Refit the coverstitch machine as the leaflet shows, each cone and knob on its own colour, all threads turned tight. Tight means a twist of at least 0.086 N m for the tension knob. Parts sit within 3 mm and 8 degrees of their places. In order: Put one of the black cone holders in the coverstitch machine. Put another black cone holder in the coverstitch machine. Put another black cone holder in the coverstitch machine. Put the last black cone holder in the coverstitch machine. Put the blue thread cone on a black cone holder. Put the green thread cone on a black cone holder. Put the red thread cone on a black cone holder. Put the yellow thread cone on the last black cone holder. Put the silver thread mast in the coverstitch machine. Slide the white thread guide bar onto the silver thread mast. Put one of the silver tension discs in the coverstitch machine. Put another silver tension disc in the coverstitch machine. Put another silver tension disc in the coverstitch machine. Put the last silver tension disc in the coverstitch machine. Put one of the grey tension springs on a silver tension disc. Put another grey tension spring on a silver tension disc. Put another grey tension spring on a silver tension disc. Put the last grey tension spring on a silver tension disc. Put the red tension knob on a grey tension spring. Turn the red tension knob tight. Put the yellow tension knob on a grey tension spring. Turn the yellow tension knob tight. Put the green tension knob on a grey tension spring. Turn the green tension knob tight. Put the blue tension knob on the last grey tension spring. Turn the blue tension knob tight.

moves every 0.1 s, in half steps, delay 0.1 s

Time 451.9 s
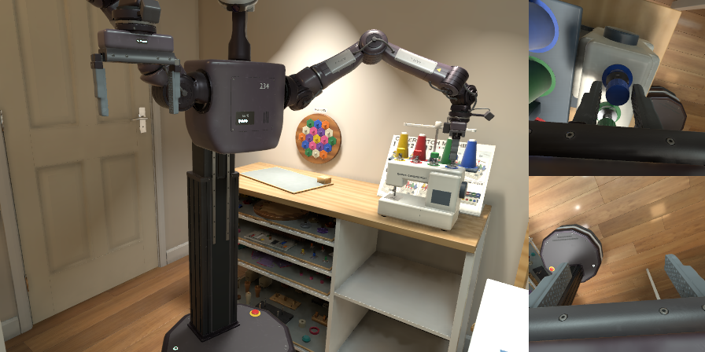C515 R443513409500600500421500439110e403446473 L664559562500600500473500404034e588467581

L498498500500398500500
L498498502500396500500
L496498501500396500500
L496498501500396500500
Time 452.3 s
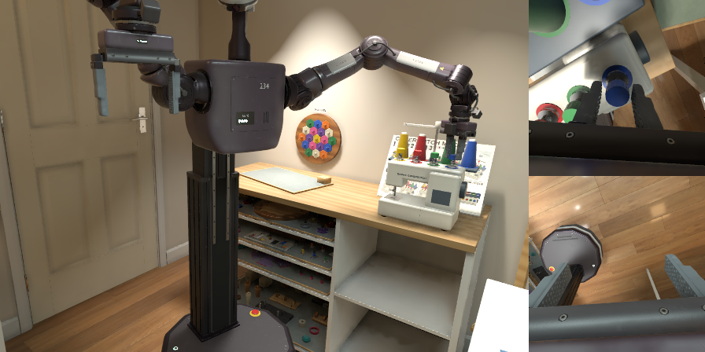C515 R443513409500600500421500439110e403446473 L664559562500600500551500414034e590472584

L496498501500396500500
L498498502500396500500
L498498502500398500500
L498498500500396500500e505508493
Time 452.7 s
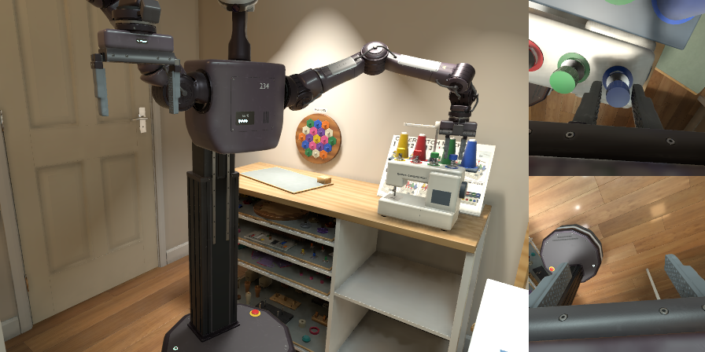C515 R443513409500600500421500439110e403446473 L664559562500600500597500476034e592476585

L496498500500396500500
L496496500500396500500e503502492
L496498501500396500500e499496490
L496498500500396500500e499496490
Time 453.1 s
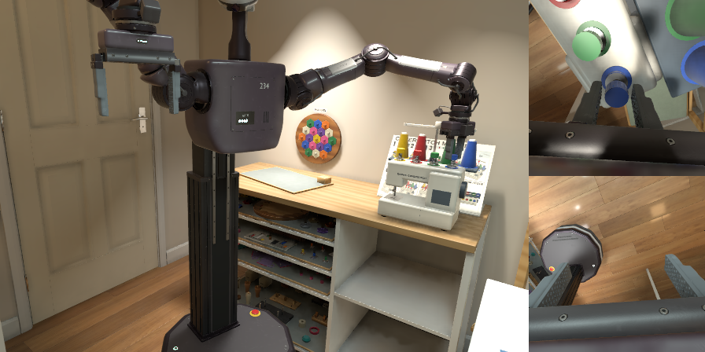C515 R443513409500600500421500439110e403446473 L664559562500600500584500554034e592476585

L496498501500420500500
L498498502498462500500
hold
L498496502500500500500
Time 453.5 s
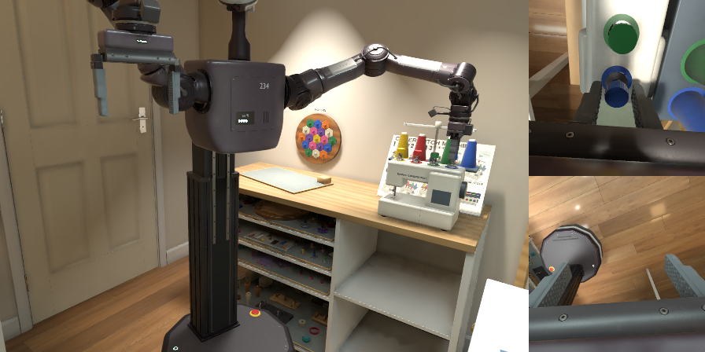C515 R443513409500600500421500439110e403446473 L664559562500600499559500581034e592476585

hold
hold
hold
L496498501500500500497
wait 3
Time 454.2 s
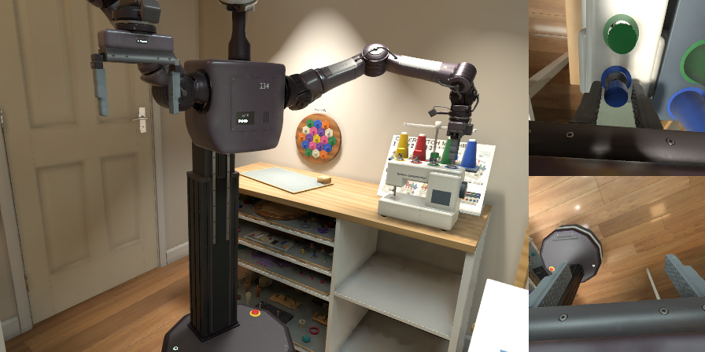C515 R443513409500600500421500439110e403446473 L664559562500600500559500581034e592476585

hold
L498498500500500500497
hold
L496498501500500500497
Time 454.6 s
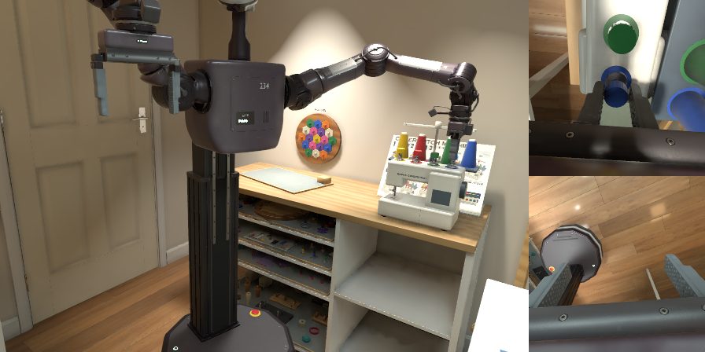C515 R443513409500600500421500439110e403446473 L664559562500600500559500581028e592476585

L496498501
L496498501500500500497
hold
hold
L496498501500508498500
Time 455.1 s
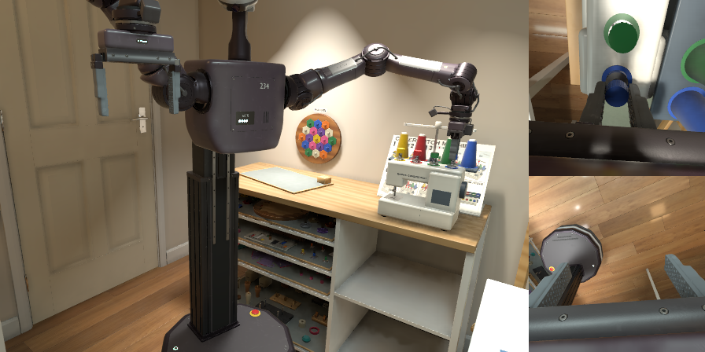C515 R443513409500600500421500439110e403446473 L664559562500600500560500580025e592476585

L498498502500546498500
L498498502500584500500
L498498502500600500500
L498498502500604500500
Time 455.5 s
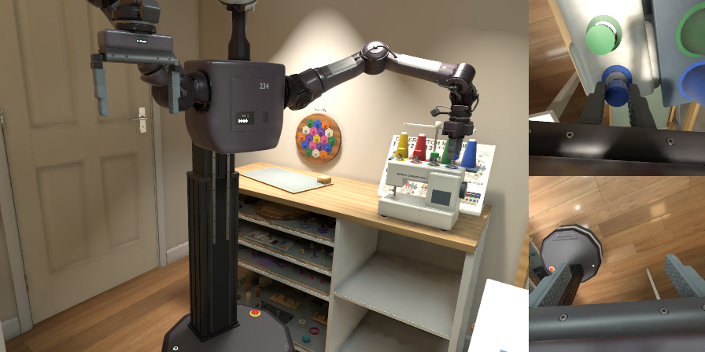C515 R443513409500600500421500439110e403446473 L664559562500600499596500529025e591474584

L498498502500604500500
L498498502500604498500
L498498502500604498500
L498498502500604500500
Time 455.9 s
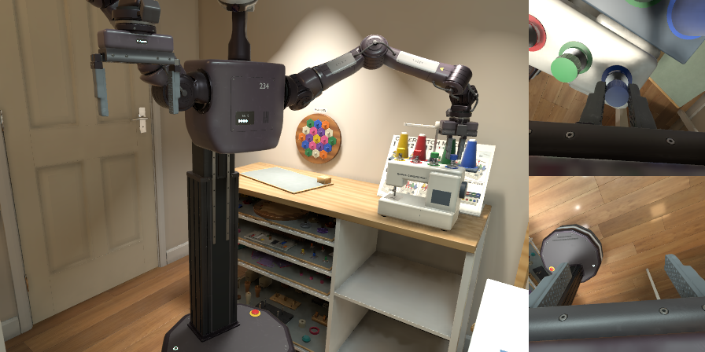C515 R443513409500600500421500439110e403446473 L664559562500600499592500461025e589469582

L498498502500604500500
L498498500500604498500
L496498500500604498500
L496498500500604498500
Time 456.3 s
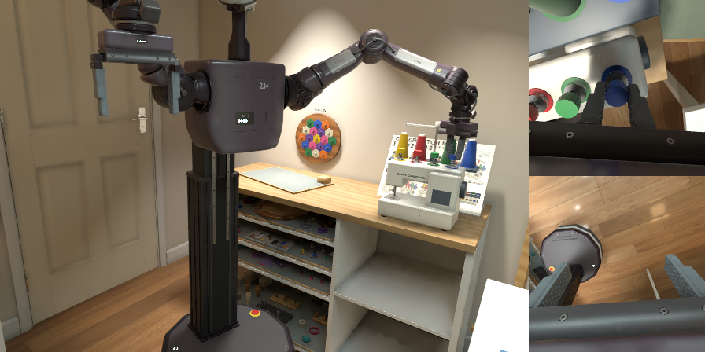C515 R443513409500600500421500439110e403446473 L664559562500600500535500406025e587465578

L496498500500604500500
L496498501500604500500
L496498501500604498500
L496498501500604498500
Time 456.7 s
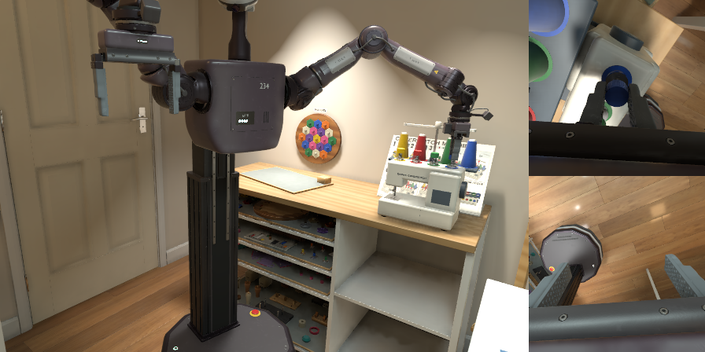C515 R443513409500600500421500439110e403446473 L664559562500600499457500410025e585462574

L496498501502604500500
L496498501502604500500
L496498501500602500500
L496498501500602500500
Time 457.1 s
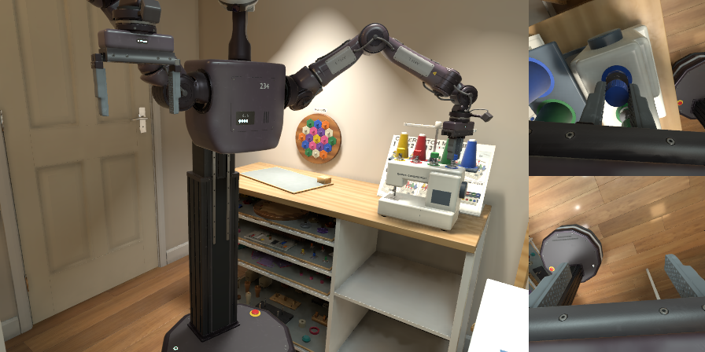C515 R443513409500600500421500439110e403446473 L664559562500600500405500468025e584461570

L496498501500604500500e500504484
L496498501500604500500e501504494
L496498501500604498500e502502496
L496498501500604498500e502502498
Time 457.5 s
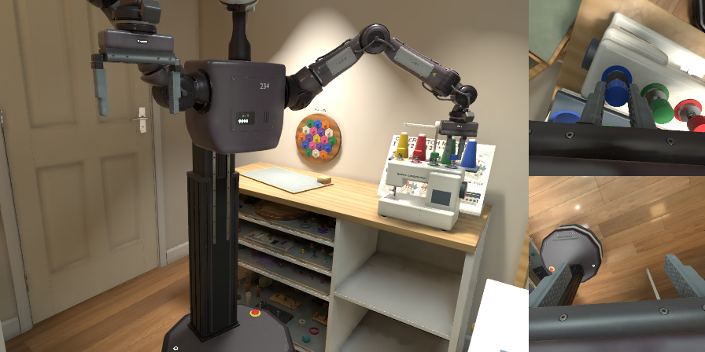C515 R443513409500600500421500439110e403446473 L664559562500600500411500547025e584461568

L496498501500604500500e502504498
L496498501500596500500e502506498
L496498501500558500500
L496498501500518500500
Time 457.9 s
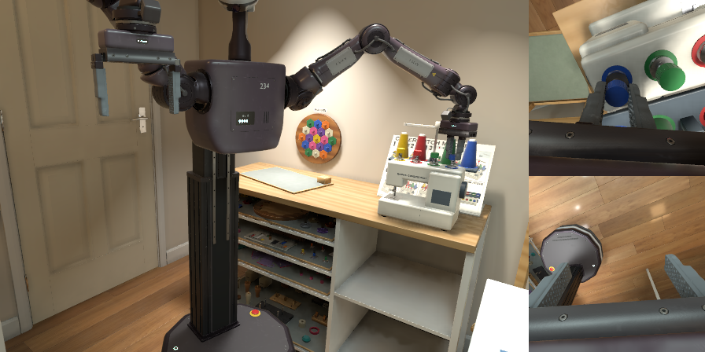C515 R443513409500600500421500439110e403446473 L664559562500600499459500591025e584461568

hold
hold
L496498501500498500509
hold
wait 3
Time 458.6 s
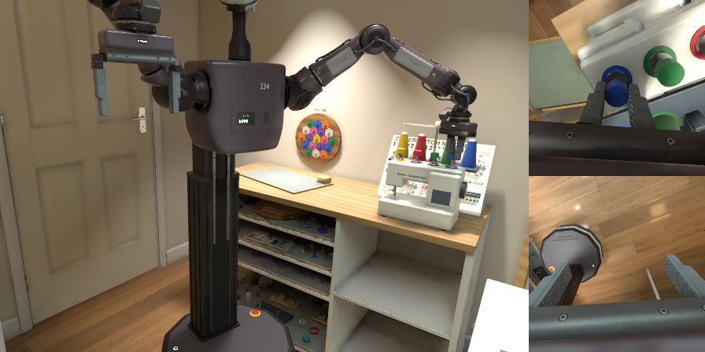C515 R443513409500600500421500439110e403446473 L664559562500600499460500591034e584461568

hold
L500498500500476498500
L500498500500434500500
L498498500500404500500
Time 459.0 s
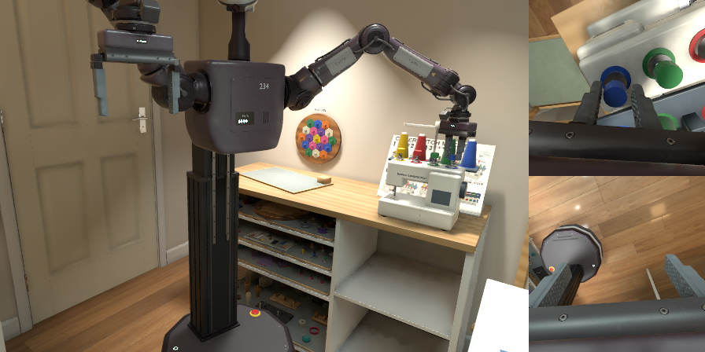C515 R443513409500600500421500439110e403446473 L664559562500600500446500584034e584461569

L498498502500396500500
L498498502500396500500
L498498500500396500500
L498498500500396500500
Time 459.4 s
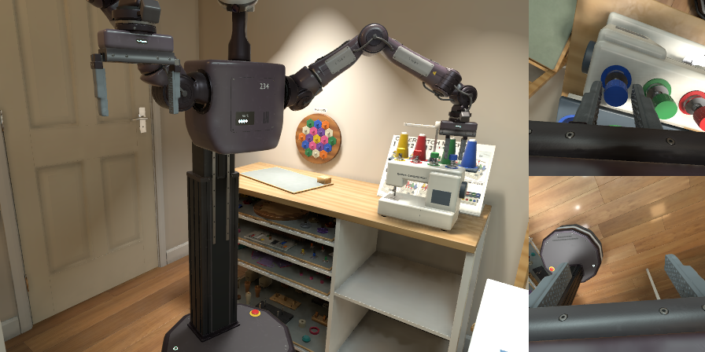C515 R443513409500600500421500439110e403446473 L664559562500600500401500511034e585462573

L498496502500396500500
L498496502500396500500
L498498502500396500500
L498498502500398500500e514522516
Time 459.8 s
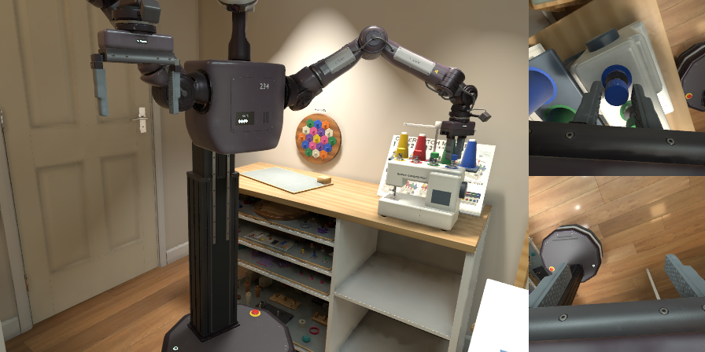C515 R443513409500600500421500439110e403446473 L664559562500600500424500435034e586464578

L498498502500398500500
L496500501500396500500
L496500501500396500500
L498498502500396500500
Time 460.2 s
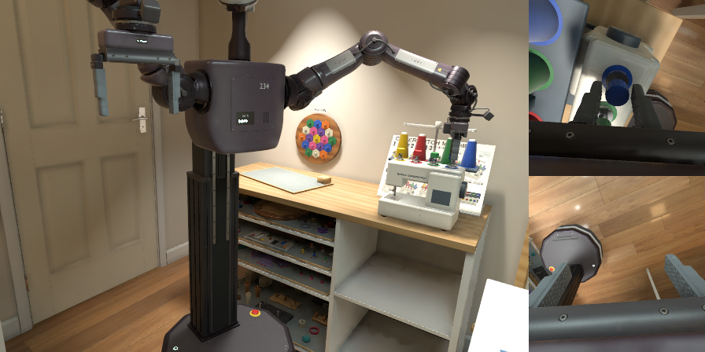C515 R443513409500600500421500439110e403446473 L664559562500600499483499401034e589469582

L498496500500396500500
L496498500500396500500
L498498502500398500500
L498498502500398500500
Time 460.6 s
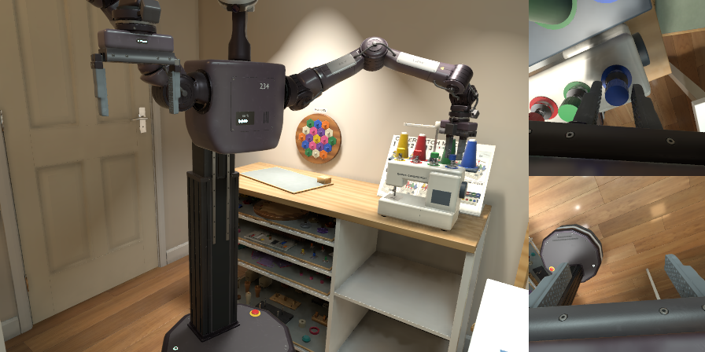C515 R443513409500600500421500439110e403446473 L664559562500600499560499420034e591473584

L496498501500396500500
L496498501500396502500
L496498501500396502500e505506491
L498498500500396500500
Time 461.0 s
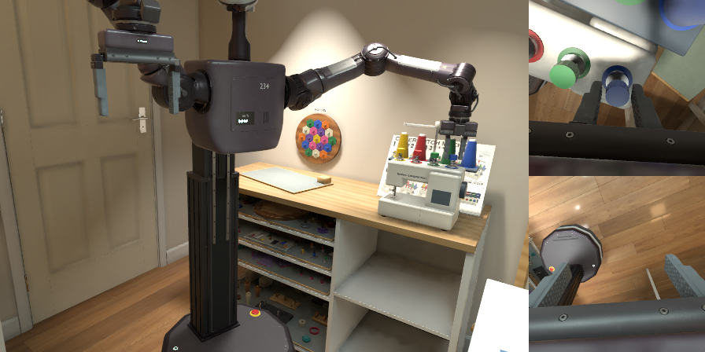C515 R443513409500600500421500439110e403446473 L664559562500600499599500487034e592476585

L496496500500396500500e501500494
L496498501500396500500e499498492
L498498500500396500500e499498492
L496498501500420500500
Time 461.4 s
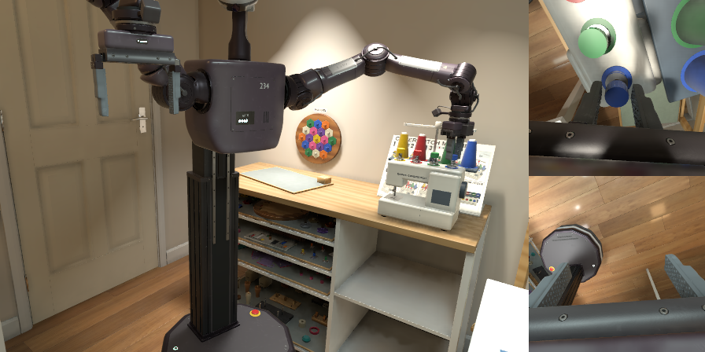C515 R443513409500600500421500439110e403446473 L664559562500600500578500562034e592476585

L496498501500462500500
hold
hold
hold
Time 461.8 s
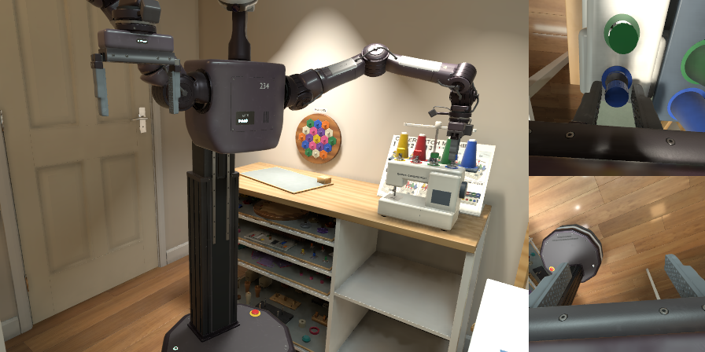C515 R443513409500600500421500439110e403446473 L664559562500600500559500581034e592476585

L498498500500500500497
hold
hold
L496496501
L496496501500500500497
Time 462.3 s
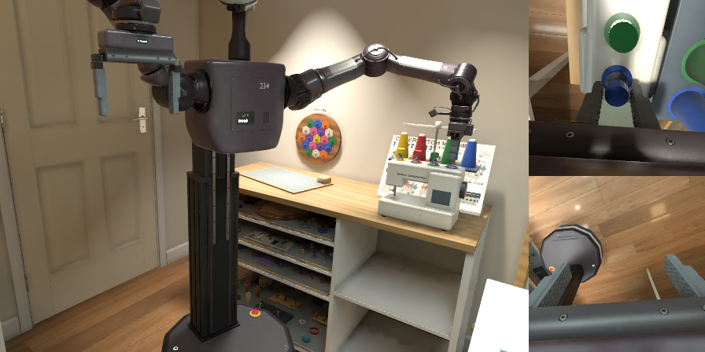C515 R443513409500600500421500439110e403446473 L664559562500600500559500581031e592476585

L496498501
L496498501500500498497
hold
L498498502500500500497
